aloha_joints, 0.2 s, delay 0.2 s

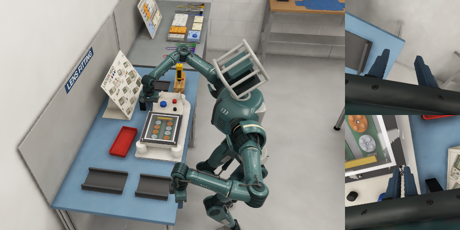R joints 114 48 -116 97 -76 80 -30, 485 -258 135, 2 0 -100, 96 -28 2, 8. L joints 125 78 -115 105 99 -96 23, 399 415 174, 1 -1 -100, 5 100 -1, 50. Torso joints 378. Base. Camera 497 1135 1364, -8 -73 -68, -99 13 -2
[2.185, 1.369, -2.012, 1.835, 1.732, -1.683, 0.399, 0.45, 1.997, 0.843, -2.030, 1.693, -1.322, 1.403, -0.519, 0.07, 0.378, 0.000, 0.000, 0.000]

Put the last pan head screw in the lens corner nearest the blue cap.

[2.187, 1.369, -2.011, 1.834, 1.734, -1.686, 0.399, 0.45, 2.023, 0.871, -2.069, 1.793, -1.418, 1.319, -0.438, 0.00, 0.377, 0.000, 0.000, 0.000]
